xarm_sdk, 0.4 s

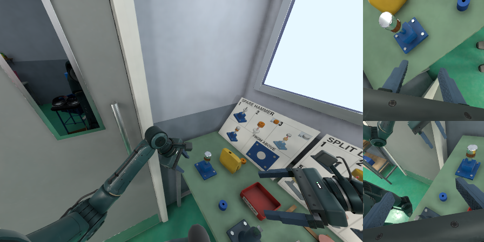R 312 -204 243, 20 82 -54, 95 -29 -9, 110. L 456 37 143, 22 -43 -88, -89 28 -36, 54. Base. Camera 118 10 590, 83 9 -55, 11 -99 0
right.set_servo_cartesian([312.3, -204.0, 242.9, -170.5, -56.8, 64.9])
right.set_gripper_position(850)
left.set_servo_cartesian([456.0, 37.3, 142.7, -157.5, -18.6, -114.9])
left.set_gripper_position(420)
base.move(0.0, 0.0, 0.0)

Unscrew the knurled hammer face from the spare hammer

left.set_servo_cartesian([469.6, 19.5, 152.6, -155.4, -0.9, -150.7])
base.move(0.1, 0.1, 0.0)
